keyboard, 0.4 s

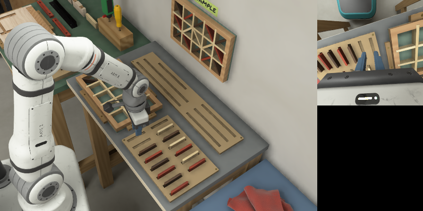R -71 994 770, 0 100 0, -40 0 92, 20. Camera 1049, 0 75 66, 100 0 0

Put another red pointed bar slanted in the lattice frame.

> d45 f13 s61 q8
